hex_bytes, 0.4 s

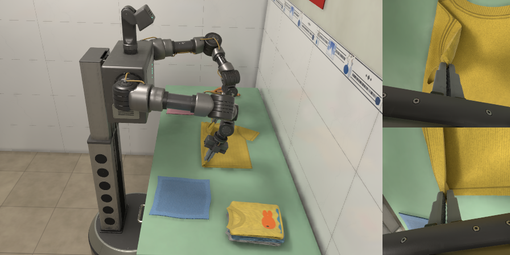R 113 1014 1334, -39 92 1, 92 39 -1, 5. L 164 972 1638, -33 94 0, 94 33 -1, 3. Base. Camera 1838, 2 53 85, 100 -3 0

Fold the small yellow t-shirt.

7FE8A68509078017FFF1D8009E791E8BA7FC803FDE800800800
